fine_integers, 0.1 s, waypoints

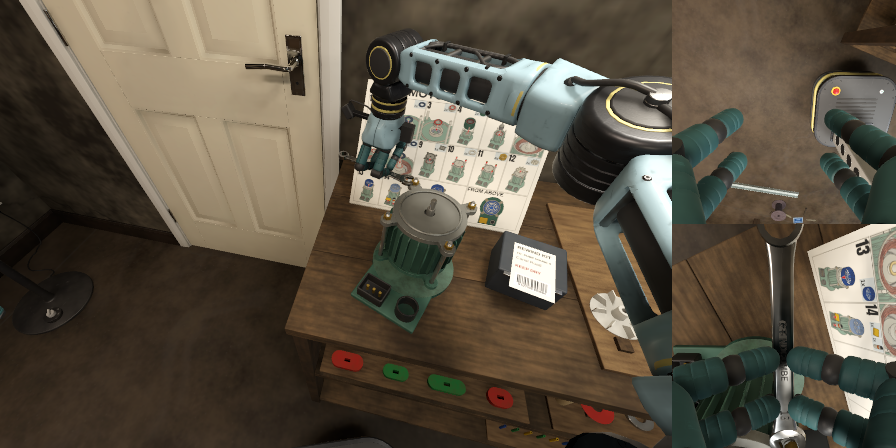R 599 -156 168, 0 0 -100, 76 -65 0, 3, tips 19 -10 109, 19 9 109, -19 10 109, -19 -10 109. L 303 401 241, 0 0 -100, 0 -100 0, 56, tips 19 36 131, 19 -36 131, -19 -37 131, -19 36 131. Base. Head -7 49. Camera 131 -8 558, 65 -8 -75, -12 -99 0
59873,-15614,16837,-28574,-13047,16,334,1857,-1005,10910,1857,950,10877,-1857,1037,10894,-1857,-1026,10931,30325,40080,24088,31381,43,47,5626,1875,3605,13096,1857,-3642,13087,-1857,-3655,13085,-1857,3628,13096,0,0,0,-1220,8505

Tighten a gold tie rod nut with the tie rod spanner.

60185,-14826,17087,-28637,-12920,-17,0,1856,-350,10459,1757,-8,10014,-1957,-97,9984,-1957,93,10032,30319,40125,24070,31351,39,17,5618,1879,3619,13098,1857,-3658,13087,-1857,-3674,13085,-1857,3606,13095,-8,-30,-2,-1236,8496
